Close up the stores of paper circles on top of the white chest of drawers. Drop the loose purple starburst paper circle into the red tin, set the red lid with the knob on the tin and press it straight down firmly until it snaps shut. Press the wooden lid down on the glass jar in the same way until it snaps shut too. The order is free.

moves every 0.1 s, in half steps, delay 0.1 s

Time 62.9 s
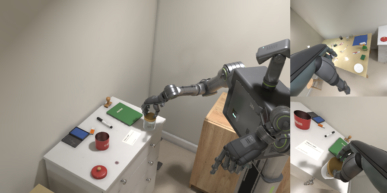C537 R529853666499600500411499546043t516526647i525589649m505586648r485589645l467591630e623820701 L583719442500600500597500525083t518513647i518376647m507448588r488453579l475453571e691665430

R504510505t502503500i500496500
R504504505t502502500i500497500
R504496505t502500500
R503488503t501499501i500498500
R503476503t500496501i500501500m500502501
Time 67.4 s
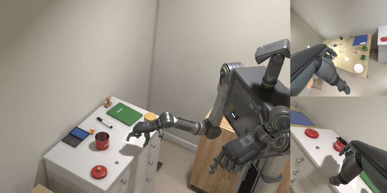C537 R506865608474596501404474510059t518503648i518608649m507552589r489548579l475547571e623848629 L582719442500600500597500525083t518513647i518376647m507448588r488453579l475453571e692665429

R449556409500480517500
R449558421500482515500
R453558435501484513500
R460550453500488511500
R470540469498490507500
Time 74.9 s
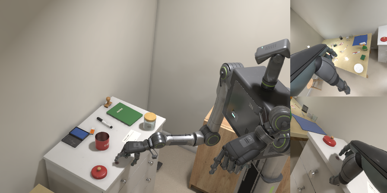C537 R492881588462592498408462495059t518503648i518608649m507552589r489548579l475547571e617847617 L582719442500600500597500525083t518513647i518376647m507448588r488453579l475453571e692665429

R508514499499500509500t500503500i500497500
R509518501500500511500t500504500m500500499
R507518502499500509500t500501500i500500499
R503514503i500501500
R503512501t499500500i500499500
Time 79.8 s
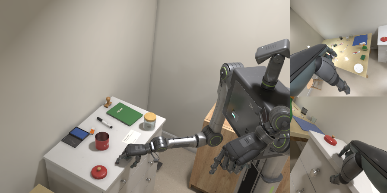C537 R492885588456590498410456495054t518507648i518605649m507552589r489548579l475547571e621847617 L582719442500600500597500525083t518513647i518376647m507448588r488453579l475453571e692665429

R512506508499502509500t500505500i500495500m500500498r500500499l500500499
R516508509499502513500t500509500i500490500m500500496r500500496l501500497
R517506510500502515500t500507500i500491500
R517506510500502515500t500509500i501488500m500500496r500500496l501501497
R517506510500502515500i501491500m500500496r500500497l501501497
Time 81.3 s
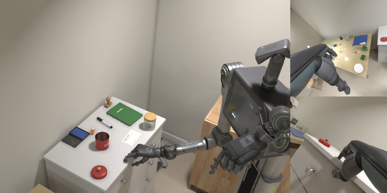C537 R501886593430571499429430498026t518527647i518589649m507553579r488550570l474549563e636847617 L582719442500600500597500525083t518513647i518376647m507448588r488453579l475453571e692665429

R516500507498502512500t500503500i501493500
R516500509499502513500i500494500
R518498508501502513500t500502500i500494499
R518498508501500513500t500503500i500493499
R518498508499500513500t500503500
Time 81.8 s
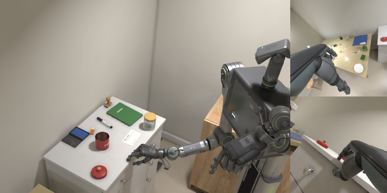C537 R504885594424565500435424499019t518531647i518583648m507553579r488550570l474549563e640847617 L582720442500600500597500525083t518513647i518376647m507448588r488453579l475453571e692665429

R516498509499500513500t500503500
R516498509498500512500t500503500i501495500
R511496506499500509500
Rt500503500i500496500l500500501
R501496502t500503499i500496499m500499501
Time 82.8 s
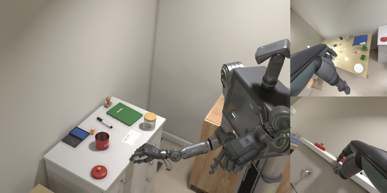C537 R506884595419559499441419499006t519539646i519575648m507552579r488550571l474549564e641847617 L582720442500600500597500525083t518513647i518376647m507448588r488453579l475453571e692665429

R497494503t500503500i501496500m500501499r500500499l501500499
R497494503t499495502i499504502m500500509r500498507l501498507
R499494503t499498502i499502501r500498508
R499494503t499501501i499498501
Rt500505500i500495500
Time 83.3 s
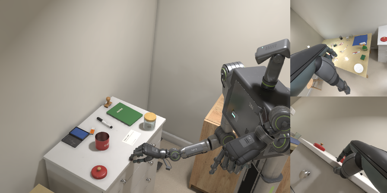C537 R505883595419559499441419499008t518538648i518575649m507552588r488548578l475547571e641847618 L582719442500600500597500525083t518513647i518376647m507448588r488453579l475453571e692665429

R501496502t500506500i501495500
Ri501494500
R501498502t500504500
Rt500499500i500495500
Rt500501499i500498499
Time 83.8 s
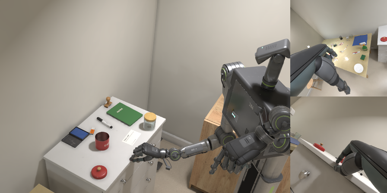C537 R505883595419559499441419499000t518543648i519568650m507552588r488548579l475547571e641847618 L582719442500600500597500525083t518513647i518376647m507448588r488453579l475453571e692665429

Rt500505498i501495498m500500499r500500499l500500499
Rt500508498i501493498m500500496r500500496l500500497
Rt500505499i501496499
Rt500505499i501496499m500500496r500500496l501500497
Rt500505499i501495498m500500496r500500497l501501497
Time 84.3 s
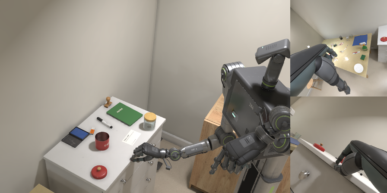C537 R505882595419559499441419500000t519545648i520566649m507552584r488548575l475547568e641847617 L582719442500600500597500525083t518513647i518376647m507448588r488453579l475453571e692665429

Rm500500496r500500497l501501497
Ri500494498m500500496r500501497l500501497
Rt499505498
Rr499502499
hold
R501498502
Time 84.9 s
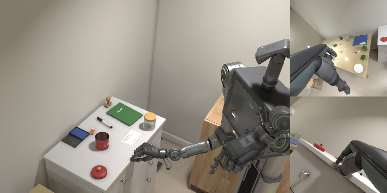C537 R505882595419559499441419500000t519546647i519565649m508552579r488549571l475548564e641847617 L582720442500600500597500525083t518513647i518376647m507448588r488453579l475453571e691665429

R503494503m500500501
R505488502
R508484503
R502478506499502498500t500503499i501497499m500501498r500500499l500501499
R493470509499504496500t500501500i500498499m500500499l500500499
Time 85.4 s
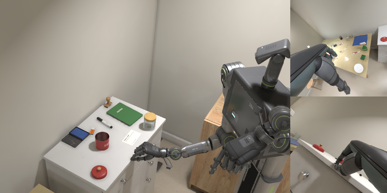C537 R506880595419559500441419500000t518548647i520563648m508552580r488550571l474548564e643847617 L582720442500600500597500525083t518513647i518376647m507448588r488453579l475453571e692665429

R483462511500506494500
R477460513500506496500t500503499l501500500
R475458514500506496500t498508498i500499500
R479466513500506496500t500503499m500500499r500501499
R481464512499506496500t500501500
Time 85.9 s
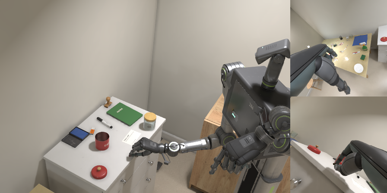C537 R501872598422562503438422502000t518547647i520563648m508552579r488550570l474548563e641847617 L582720442500600500597500525083t518513647i518376647m507448588r488453579l475453571e691665429

R481464512499506496500m500501500r500500501
R477462513500506494500m500500501
R472460516499506492500t500502499
R468458517499508492500
R469458519499508492500
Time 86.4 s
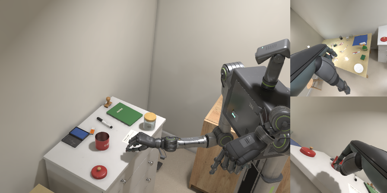C537 R496864601425566506435425506000t518547647i520562648m508552579r488550571l475549564e636847617 L582720442500600500597500525083t518513647i518376647m507448588r488453579l475453571e692665429

R458456523498508490500
R437454536499512486500
R414458545498514484500t500503500i500498499
R401472554498516484500i501497499m500500499r500500499
R402488556498516484500t501505499i501496499m500500498r500501498l500500499
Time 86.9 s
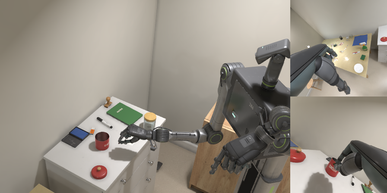C537 R481856609433573511428432514000t518547648i520562648m508552579r488550571l475549564e617847624 L582719442500600500597500525083t518513647i518376647m507448588r488453579l475453571e692665429

R409496553499516486500t501506498i501495498m500501497r500501497l500501498
R425500545500514489500t501506498i501493498m500501497
R444500533501510491500t501507497i501493497r500501498l500501498
R464500523m500500498
R482498514499504498500t501508497i501492497
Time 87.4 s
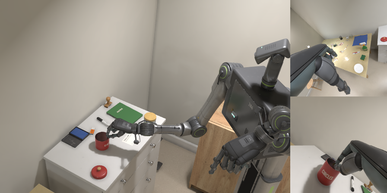C537 R465856618440579516424438521000t519547647i520561648m508554576r488551567l474550561e597843632 L582719442500600500597500525083t518513647i518376647m507448588r488453579l475453571e692665429

Rt501505499i501496499
Rt501502500i500499500m500500501l501500501
Rm500499502r500499502l501499502
Ri500498499m500499503
Rm500499503r500499502l501499502
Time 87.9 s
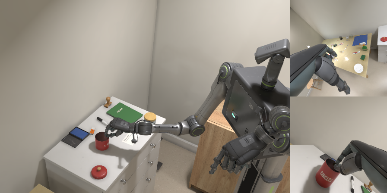C537 R464856618441579517424438522000t519547648i520562648m508553577r488550569l474549562e596843632 L582719442500600500597500525083t518513647i518376647m507448588r488453579l475453571e692665429

hold
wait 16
Rt500502500r500500501
Rt500501500i500499500r500500501
Rt500499500i500501500r500500499
Rr500500499
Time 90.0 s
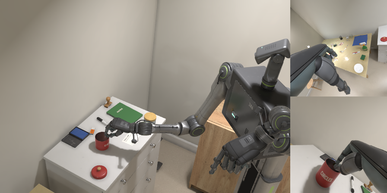C537 R464856618441579517424438522000t519547648i520562648m508552579r489550571l475549564e596843632 L582719442500600500597500525083t518513647i518376647m507448588r488453579l475453571e692665429

Rt500499500i500501500
Rt500499500i500502500
Rt500497500i499503500
hold
Rr500500501
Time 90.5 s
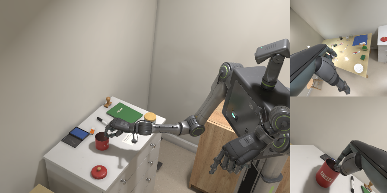C537 R464856618441579517424438522000t518544648i520565648m508552579r489550570l475548563e596843632 L582719442500600500597500525083t518513647i518376647m507448588r488453579l475453571e692665429

Rt500498500i500503501m500500503r500499502l500499502
Ri500504501m500501504
Ri499504501m500501505r499500502
Rm500501504r499500502l500500502
Rr500500502
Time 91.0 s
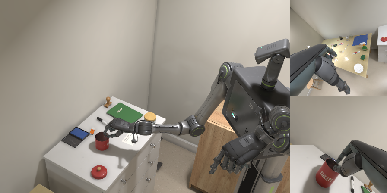C537 R464856618441579517424438522002t518542648i519569649m508553584r488549572l474547565e596843632 L582719442500600500597500525083t518513647i518376647m507448588r488453579l475453571e692665429

Ri500501500m500500502r500500502l500500502
Rm500500502r500500502l500500502
Rt499499500r500500502
Rm500499501r500500502l500500502
Rm499499501r500500502l501500502
hold
Rm500499501r500499502l501499501
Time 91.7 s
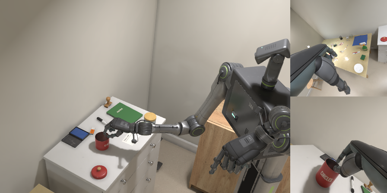C537 R464856618441579517424438522002t518541648i519570649m508552588r488548578l475547570e596843632 L582719442500600500597500525083t518513647i518376647m507448588r488453579l475453571e692665429

hold
Rl500499501
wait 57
R509500501
R515500500
R519504499
R515508500
R511512500
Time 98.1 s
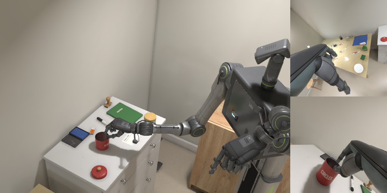C537 R466856618441579517424438522002t518541648i519570649m508552588r488548578l474546571e599843631 L582719442500600500597500525083t518513647i518376647m507448588r488453579l475453571e692665429

R505512502
R503514503
R501514504
R501514502
R501512502
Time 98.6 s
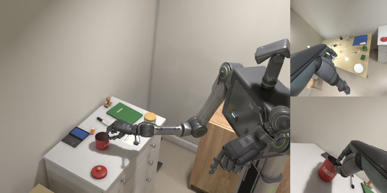C537 R467860618441579517424438522002t518541648i519570649m508552588r488548578l474546571e600844631 L582719442500600500597500525083t518513647i518376647m507448588r488453579l475453571e692665429

R503512501
R503512501
R503512503
R501512504
hold
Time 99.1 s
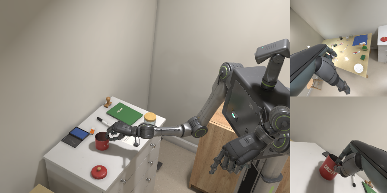C537 R467862618441579517424438522002t518541648i519571649m508552588r488548578l474546571e600844631 L582719442500600500597500525083t518513647i518376647m507448588r488453579l475453571e692665429

R501502502
hold
hold
hold
hold
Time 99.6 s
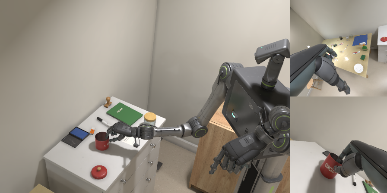C537 R467863618441579517424438521002t518541648i519571649m508552588r488548578l474546571e600844631 L582719442500600500597500525083t518513647i518376647m507448588r488453579l475453571e692665429

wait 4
R503498501
hold
R501486502499500496500
R499470503496502489500
R490452508494502479500
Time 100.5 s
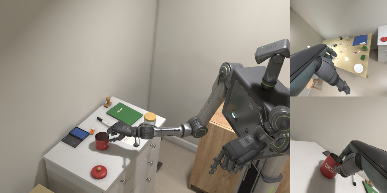C537 R467861618443580516423440522002t518541648i519571649m508552588r488548578l474546571e599844631 L582719442500600500597500525083t518513647i518376647m507448588r488453579l475453571e692665429

R481444516490504470500
R465448525487504462500
R453462534486504458500
R443476542487504456500
R439482546487504458500
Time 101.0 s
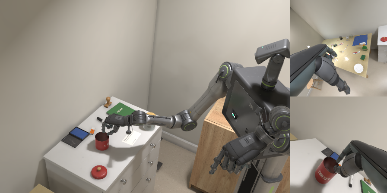C537 R460853623467594510411466529002t518541648i519570649m508552588r488548578l474546571e579835640 L582720442500600500597500525083t518513647i518376647m507448588r488453579l475453571e692665429

R437484548487506458500
R439486548486506460500
R448486542488504464500
R459488533491504471500
R474490521493502483500
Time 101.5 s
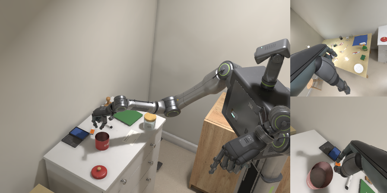C537 R448851632497600501406496535002t518541648i519570649m508552588r488548578l474546571e555816647 L582719442500600500597500525083t518513647i518376647m507448588r488453579l475453571e692666429

R489494511497502493500
hold
hold
hold
hold
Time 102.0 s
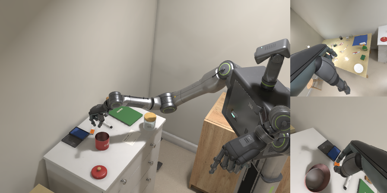C537 R446850633500600500407500536002t518541648i519570649m508552588r488548578l474546571e553814648 L582719442500600500597500525083t518513647i518376647m507448588r488453579l475453571e692666429

hold
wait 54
Rt500496501i500506501m500500502r500500501
Rt500482503i499521503m499502519r500498511l501499504
Rt500463503i500537502m497524547r498508541l502497522
Rt501458500i503541499m496551554r494544562l498520551
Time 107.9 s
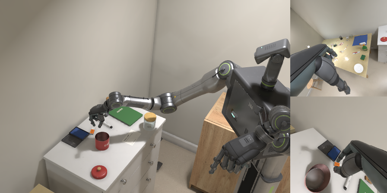C537 R446851633500600500407500536019t517530650i518584652m507552600r488546585l475545574e553814648 L582719442500600500597500525083t518513647i518376647m507448588r488453579l475453571e692666429

Rt501464496i505530497m497563539r495572552l492562551
Ri506518497m500548515r498567524l490577526
Rm501526501r502532503l494555500
Rm501512499r502514498l499521494
Rl500506497
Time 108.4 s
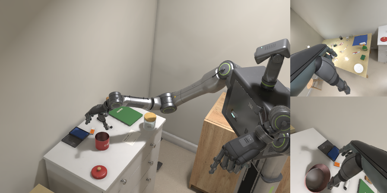C537 R446851633500600500407500536114t518488647i525622649m504621649r485619646l466619625e553814648 L582719442500600500597500525083t518513647i518376647m507448588r488453579l475453571e692666429

Rm500502500l500503498
hold
hold
hold
R505500481
R509504458
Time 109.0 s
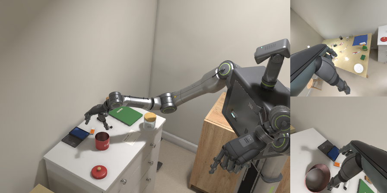C537 R446851633500600500407500536114t518487647i525622649m505625649r485625645l467619624e553814647 L582719442500600500597500525083t518513647i518376647m507448588r488453579l475453571e692666429

R512506428
R513510409
R516512393
R519514385
R521514384
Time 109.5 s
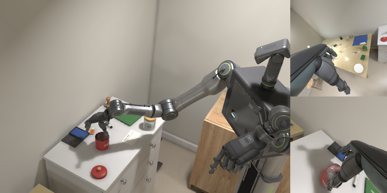C537 R449853612500600500407500536114t518487647i525622649m505625649r485625645l467619624e554817632 L582719442500600500597500525083t518513647i518376647m507448588r488453579l475453571e692665429

R520514382
R518516383
R518520383
R520528387
R518532389
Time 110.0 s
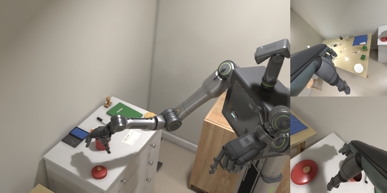C537 R453858586500600500407500536114t518487647i525622649m505625649r485625645l467619624e556818611 L582719442500600500597500525083t518513647i518376647m507448588r488453579l475453571e692666429

R517534401
R514534417
R512528437
R508522456
R506512478
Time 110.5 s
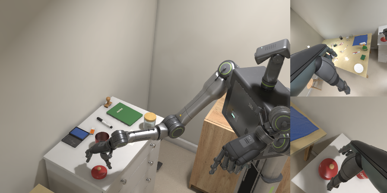C537 R456865568500600500407500536114t518487647i525622649m505625649r485625645l467619624e558816598 L582719442500600500597500525083t518513647i518376647m507448588r488453579l475453571e692665429

R503504492
hold
hold
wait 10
R503508503t500506501i500498500m500497500r500497500l500498501
R503520503t500508501i500496500m500495500r500495500
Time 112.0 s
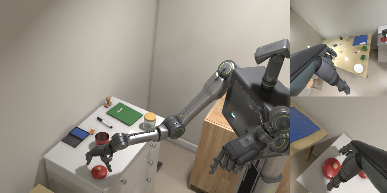C537 R456866566500600500407500536114t518488647i525622649m505624649r485625645l467619625e558816597 L582719442500600500597500525083t518513647i518376647m507448588r488453579l475453571e692665429

R503534503i500497500m500495500r500495500
R501540504i500501499m500495500r500495500
R501542502i501504498m500496500r500496500
R501538502i501505498m500497500
R503530501t500503500i500508498m500499500
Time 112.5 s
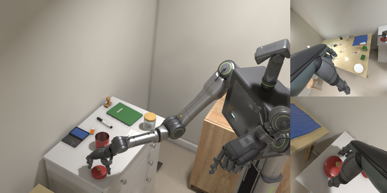C537 R456875567500600500407500536102t518495648i525613652m505617649r485617645l468615626e558816597 L582719442500600500597500525083t518513647i518376647m507448588r488453579l475453571e692665429

R503522503t500511501i500504499m500498500
R503512503t499500500i500505498m500499500
Ri500500499
Ri500499498
Rt500504500i500501500m500498500r500498500l499500500
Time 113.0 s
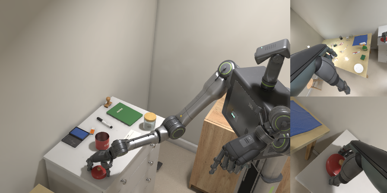C537 R456878567500600500407500536101t518497648i525617650m505615649r485617645l468615626e558816597 L582719442500600500597500525083t518513647i518376647m507448588r488453579l475453571e692665429

Rt501519501i500494502m500494500r500496500l499499501
Rt502536499i500485503m500489500r500496500l499498501
Rt502544495i499477502m500486500r500496500
Ri499480501m500486500r500497500l500498501
Rt502538493i499478500m501483499r500495500l501497501
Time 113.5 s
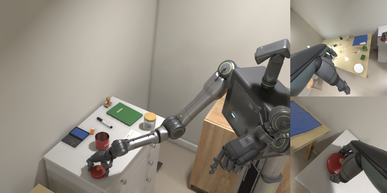C537 R456878567500600500407500536084t518511649i525613651m504613649r485612644l467613628e558816597 L582719442500600500597500525083t518513647i518376647m507448588r488453579l475453571e692665429

Ri499477500m501482499l501497501
hold
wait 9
Rt500538493
hold
hold
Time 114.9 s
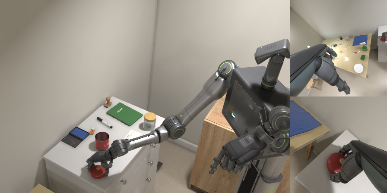C537 R456878567500600500407500536083t518511649i525612650m504612649r485608644l467610629e558816597 L582719442500600500597500525083t518513647i518376647m507448588r488453579l475453571e692665429

R502482510
R503460518
R501432530500502500500
R502416538500504500500
R501404547
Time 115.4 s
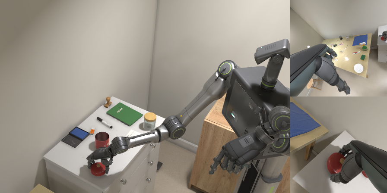C537 R456871570500600500407500536083t517511649i525612650m504612649r485608644l467610629e559818600 L582720442500600500597500525083t518513647i518376647m507448588r488453579l475453571e692665429

R503402557500504500500
R502414575499504498500
R503436594499504498500
R502464609499504498500
R503486617500504500500
